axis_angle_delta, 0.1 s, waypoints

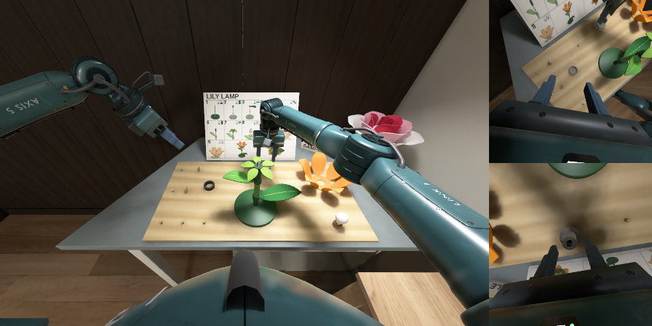R 618 -87 83, -1 0 -100, -3 100 0, 50. L 513 206 246, 29 -37 -88, -77 -64 1, 55. Base. Head 0 42. Camera 113 0 513, 74 0 -67, 0 -100 0

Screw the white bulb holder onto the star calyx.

right position: -0.1 -0.2 -2.7; rotation: 0.60 0.00 -0.80 0.1
left position: -0.1 -0.1 0.0
base: 0.0 0.0 0.0
head: 0.4 -0.6
